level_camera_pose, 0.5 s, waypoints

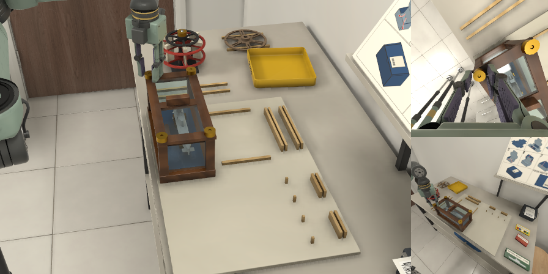R -141 742 1194, 0 100 0, 93 0 -36, 31. Base. Camera 891, 0 62 78, 100 0 0
R465685548500600500593500464031 B500500500

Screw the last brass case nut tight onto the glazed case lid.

R465685548500600500573500431021
